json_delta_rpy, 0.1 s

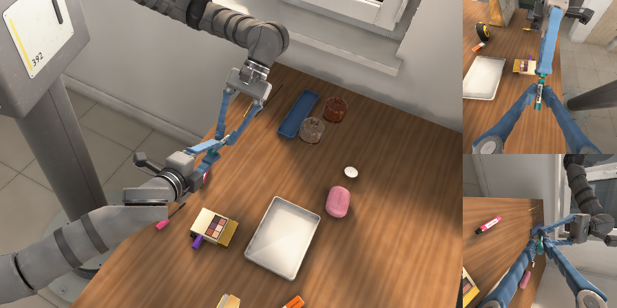R 504 -47 966, 24 91 -34, -3 35 93, 13. L 519 7 957, -18 -69 -71, -97 26 0, 13. Camera 668 -603 1700, -13 60 -79, 96 28 6

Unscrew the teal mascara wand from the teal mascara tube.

{"right": {"grip": 0.00}, "left": {"grip": 0.00}}
